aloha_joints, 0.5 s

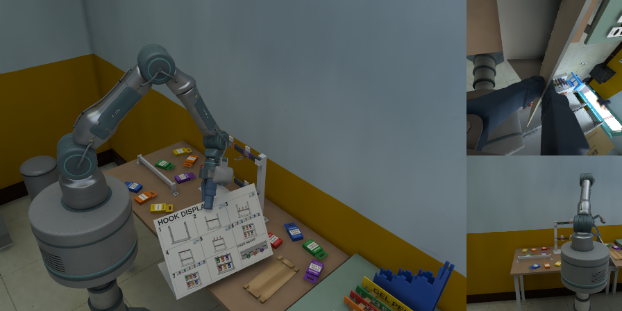R joints 39 41 114 -40 55 -150, 266 -364 280, -59 -20 -78, -43 -74 51, 3. Torso joints 349. Base. Camera -670 -999 1240, 73 41 -55, 50 -87 1
[0.689, 0.707, 1.992, -0.703, 0.960, -2.626, 0.03, 0.349, 0.000, 0.000, 0.000]

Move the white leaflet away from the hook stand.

[0.686, 0.713, 2.064, -0.834, 0.873, -2.648, 0.00, 0.349, 0.000, 0.000, 0.000]
